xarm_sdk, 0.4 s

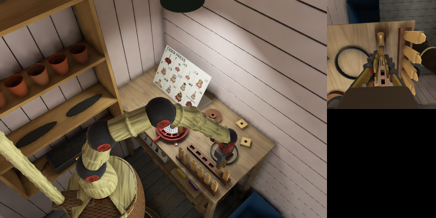R 112 -608 119, 0 1 -100, -57 82 1, 13. Base. Camera -498 -314 1442, 61 -2 -79, -9 -99 -5
arm.set_servo_cartesian([112.0, -608.2, 118.7, 179.3, 0.3, -145.5])
arm.set_gripper_position(83)
base.move(0.0, 0.0, 0.0)

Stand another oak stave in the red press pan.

arm.set_servo_cartesian([112.7, -607.7, 171.1, 179.3, 0.3, -145.5])
arm.set_gripper_position(0)
